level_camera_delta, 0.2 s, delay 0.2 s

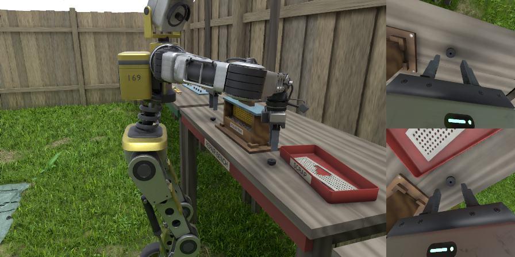R 270 341 900, 0 100 0, -14 0 -99, 50. L 104 340 1456, 0 100 0, -30 0 95, 50. Base. Camera 404, 0 30 95, 100 0 0

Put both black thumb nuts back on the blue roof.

R500554500500500500500 L501555501 B500500500
